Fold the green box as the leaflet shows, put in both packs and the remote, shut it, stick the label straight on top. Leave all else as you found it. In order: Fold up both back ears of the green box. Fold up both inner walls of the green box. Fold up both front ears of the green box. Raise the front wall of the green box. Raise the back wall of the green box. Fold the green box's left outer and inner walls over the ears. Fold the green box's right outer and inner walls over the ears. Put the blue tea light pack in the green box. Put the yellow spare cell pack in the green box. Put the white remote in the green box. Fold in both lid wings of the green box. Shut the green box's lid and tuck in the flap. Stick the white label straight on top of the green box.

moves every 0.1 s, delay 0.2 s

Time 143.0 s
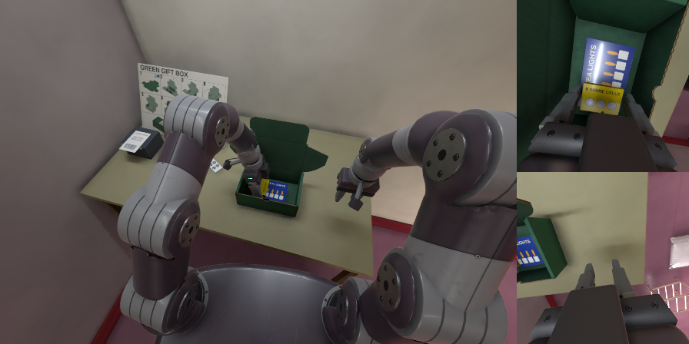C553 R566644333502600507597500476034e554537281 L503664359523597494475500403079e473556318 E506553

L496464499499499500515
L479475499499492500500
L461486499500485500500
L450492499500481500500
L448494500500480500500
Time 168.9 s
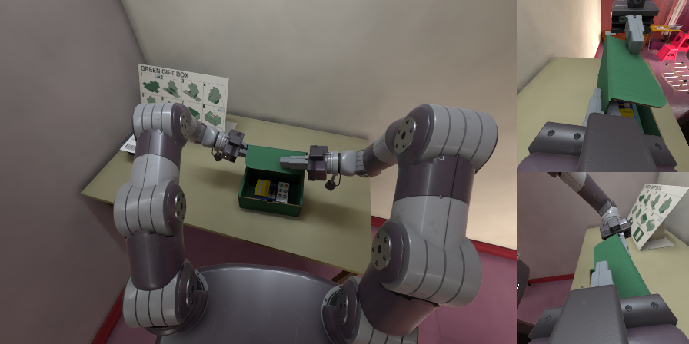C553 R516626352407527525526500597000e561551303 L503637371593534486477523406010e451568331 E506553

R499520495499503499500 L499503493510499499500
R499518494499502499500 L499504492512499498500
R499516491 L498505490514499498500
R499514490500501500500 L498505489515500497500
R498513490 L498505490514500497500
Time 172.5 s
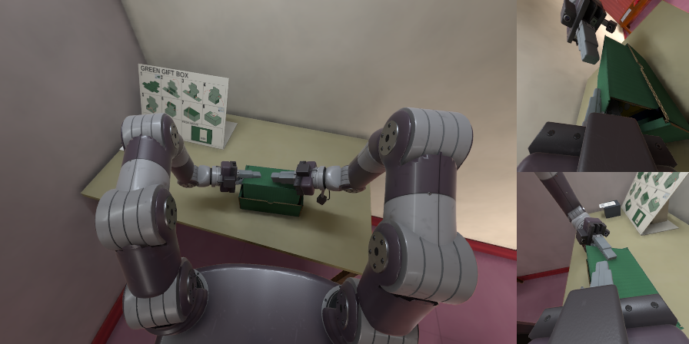C553 R510639350411537528530500595000e558554306 L500648358597521512486589457024e446572327 E506553

L497499498
L481495497
R500500499500500499500 L464492495
L454489494
R500501498 L456487494
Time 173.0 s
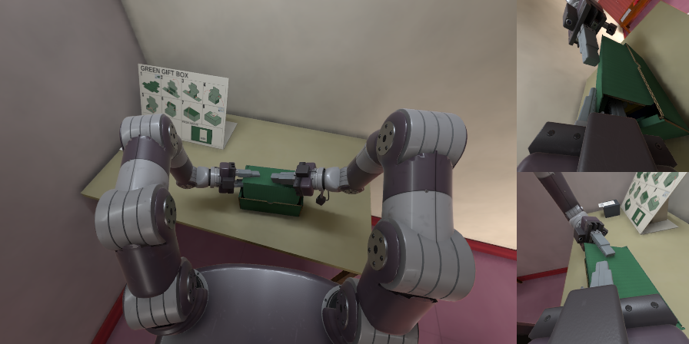C553 R510639350411537529531500595000e557554306 L495647357597521512486589457024e441571325 E506553

R499509494 L468478495
R499517490 L483470497
R499521489 L494476498
R500521490
R500513494
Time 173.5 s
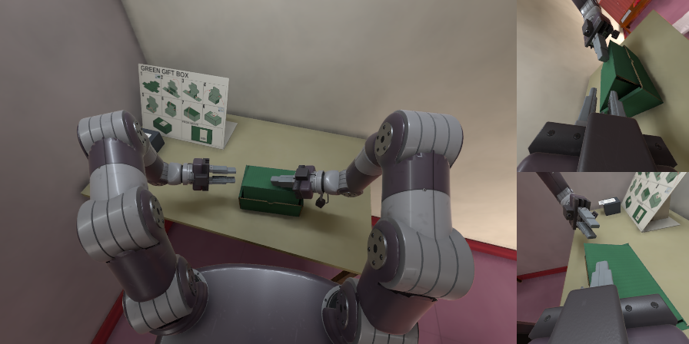C553 R510644348412537529531500595000e558558309 L479637355597521512486589457024e434564319 E506553

hold
R500500498
hold
hold
hold
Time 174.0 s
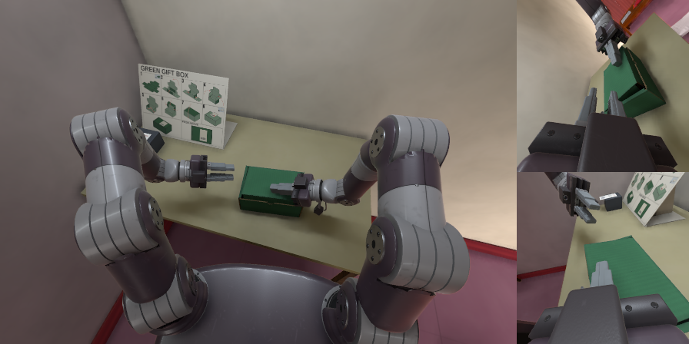C553 R510648346412537529531500595000e559560310 L479636355597521512486589456024e434564319 E506553

R500504496 L490499502494497495526
R499509493500501500500 L480500505488495490500
R499512494 L475501507486493488500
R499511497 L475501508485493488500
R500507498 L476500508485494488500
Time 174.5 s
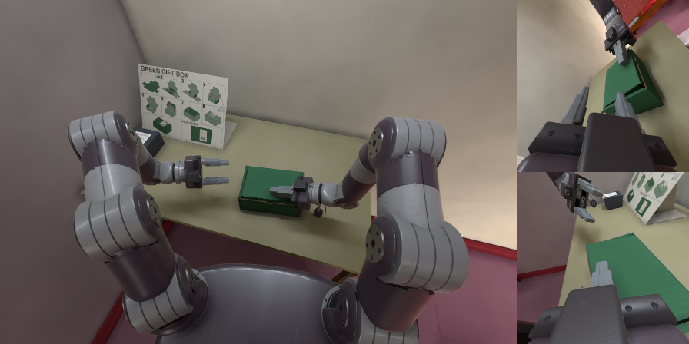C553 R510651344412537529532500595000e559563312 L472637357598512515499583445050e428569321 E506553

R502499498 L476500507486494488500
R510481498 L476500507486493488500
R520466497 L475500507486493487500
R532470494 L475500507486493487500
R541482493 L476501507485493488500
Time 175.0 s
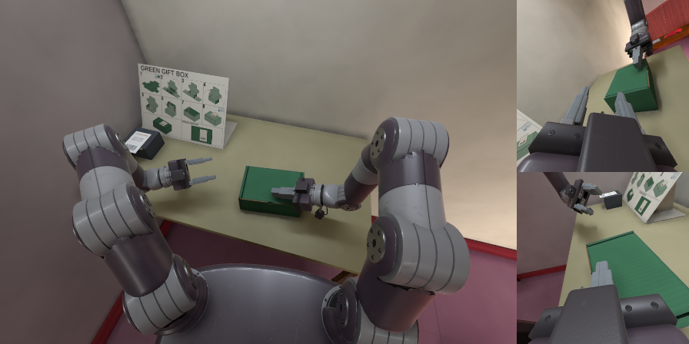C553 R513647343412538530532500595000e561558308 L459637361597495526523563426050e418578322 E506553

R546490493 L476501509485493488500
R546492493 L476501509486494488500
R545492493 L475501508486494488500
R545491493 L474501507485493488500
R545491492 L474501508485493488500
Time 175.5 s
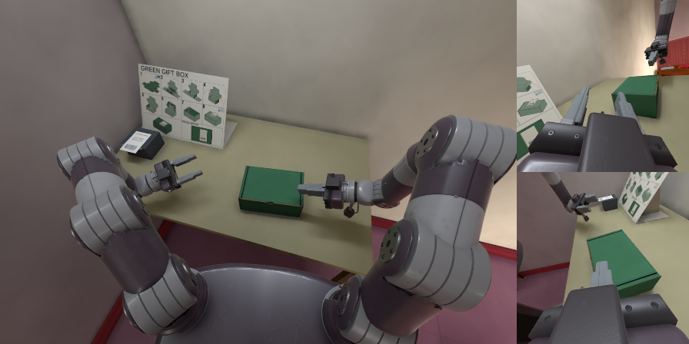C553 R535640340412537530532500595000e575555300 L446638366591483539542535416050e410586321 E506553

R543492492 L475501508486493488500
R528495495 L475502508486493488500
R511498498 L474502509486493488500
L473502509485493488500
L473502508485493488500
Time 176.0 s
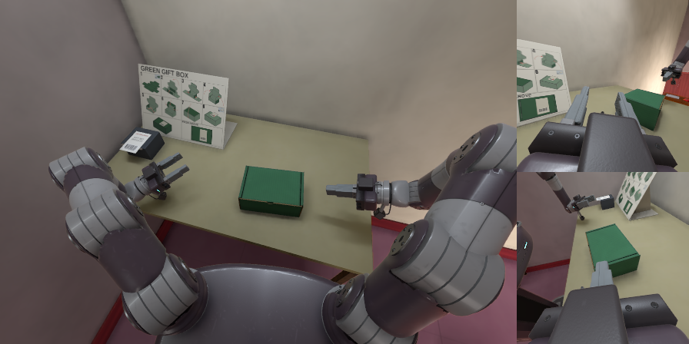C553 R551637338412537529532500595000e583555296 L432639371581477555556502417050e404590318 E506553

L474502507486493488500
L475503508486493488500
L474503508485493488500
L474502508485494488500
L473503507486493488500
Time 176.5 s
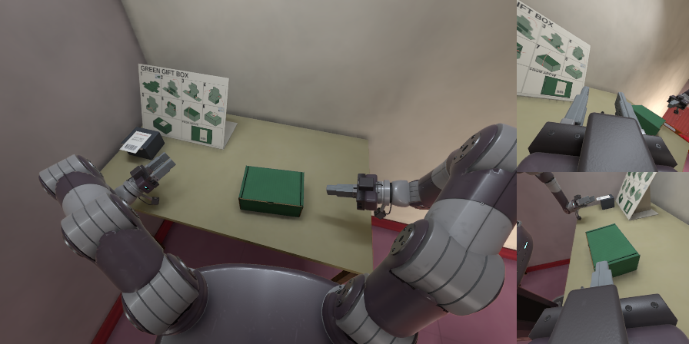C553 R552637338412537529532500595000e583555296 L418641375568478570562468429050e399592315 E506553

L474503508486493488500
L474503508486493488500
L474504508485493488500
L473504507485493488500
L473503507485493488500
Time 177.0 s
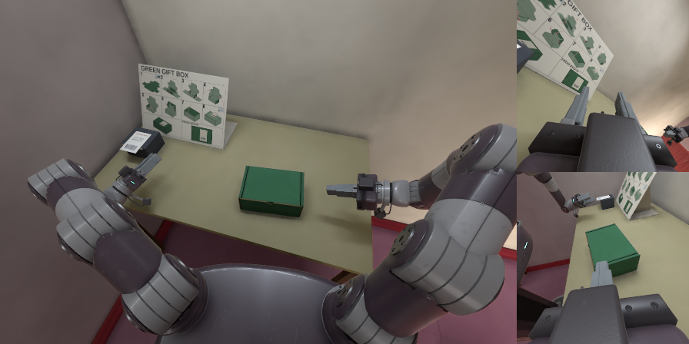C553 R552637338412537529532500595000e583555296 L404643380555484582559438448050e396592312 E506553

L474504507485493488500
L474504507486493488500
L474504506486493488500
L474504507485494489500
L474505507485494489500
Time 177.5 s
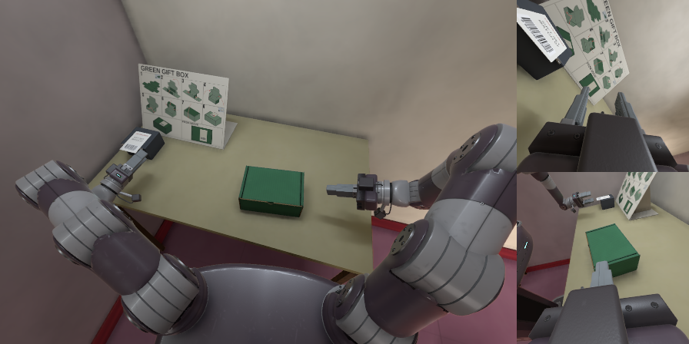C553 R552637338412537529532500595000e583555296 L390646384543496590547416474050e394590310 E506553

L474505506485493488500
L475505505485493488500
L475504506485493488500
L474504506485493488500
L474504506486493488500
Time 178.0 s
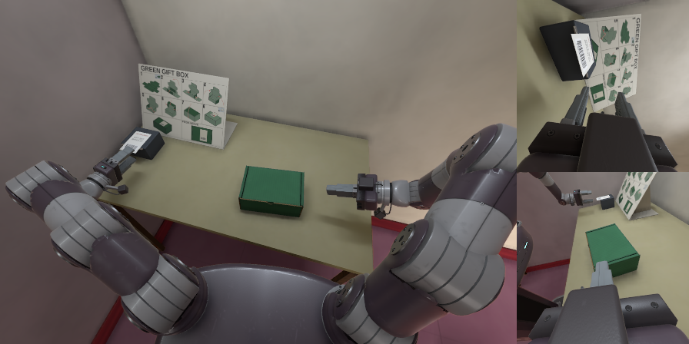C553 R552637338412537529532500595000e583555296 L377649388534513593529404503050e392588308 E506553

L475505505486493488500
L477505505486493489500
L485502503491495493500
hold
L500499499
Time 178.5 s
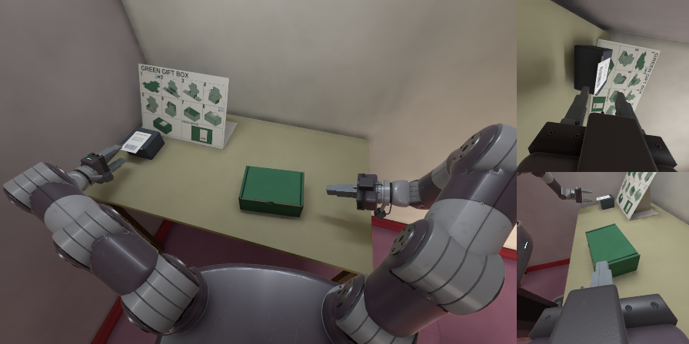C553 R552637338412537529532500595000e583555296 L365652391528529592508404527050e391589308 E506553

hold
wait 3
R502500499 L502498499
hold
L502498499
hold
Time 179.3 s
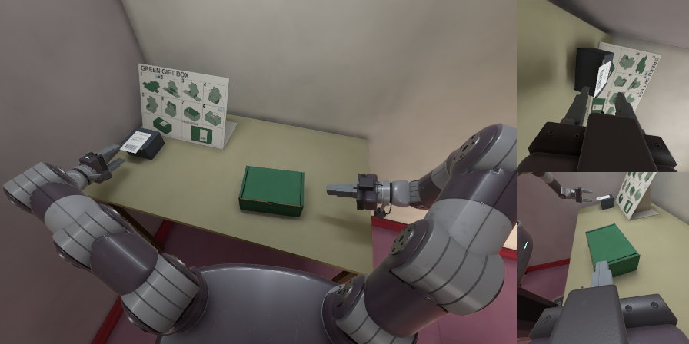C553 R552637338412537529532500595000e583555296 L365652391527529592508404528050e391589308 E506553

hold
L503507508505500499476
L505514518509500497500
L507514525509500497500
R500499500 L507505524506500499500
